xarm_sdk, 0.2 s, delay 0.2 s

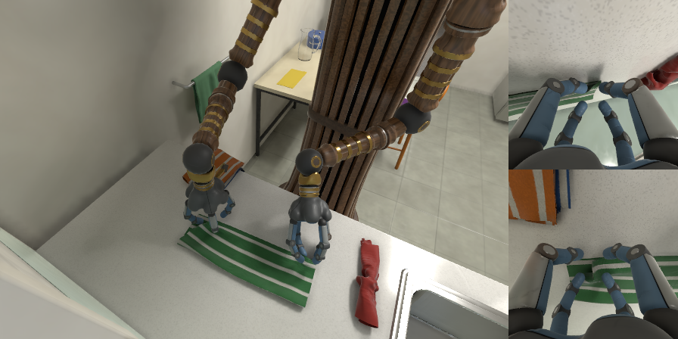R 658 -146 939, 1 0 -100, 56 83 1, 57, tips 0 -38 179, 39 0 179, 0 39 179, -38 0 178. L 576 186 947, 58 46 -68, -79 53 -32, 39, tips 0 29 179, 29 0 178, 0 -30 179, -29 0 178. Camera 936 250 1701, -53 -40 -75, -61 79 0
right.set_servo_cartesian([658.4, -145.5, 939.3, 179.5, 0.3, 146.1])
right.set_gripper_position(249)
right.move_thumb(0.0, -38.2, 178.7)
right.move_index(38.8, -0.3, 179.5)
right.move_middle(-0.1, 38.7, 178.9)
right.move_ring(-38.4, 0.0, 178.4)
left.set_servo_cartesian([576.1, 186.2, 946.9, -154.9, 41.6, -106.4])
left.set_gripper_position(171)
left.move_thumb(0.0, 28.5, 179.4)
left.move_index(28.8, 0.0, 178.0)
left.move_middle(0.4, -30.3, 178.9)
left.move_ring(-28.7, -0.3, 178.4)

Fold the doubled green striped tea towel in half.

right.set_servo_cartesian([658.8, -145.4, 940.4, 179.5, 0.3, 146.1])
right.set_gripper_position(263)
right.move_thumb(0.0, -39.7, 178.6)
right.move_index(40.6, -0.3, 179.0)
right.move_middle(-0.2, 40.0, 178.7)
right.move_ring(-40.1, 0.5, 178.7)
left.set_servo_cartesian([574.9, 186.0, 949.3, -155.0, 41.6, -106.4])
left.set_gripper_position(175)
left.move_thumb(0.0, 30.1, 178.4)
left.move_index(29.9, 0.0, 178.8)
left.move_middle(0.0, -30.5, 178.7)
left.move_ring(-30.6, 0.1, 178.8)
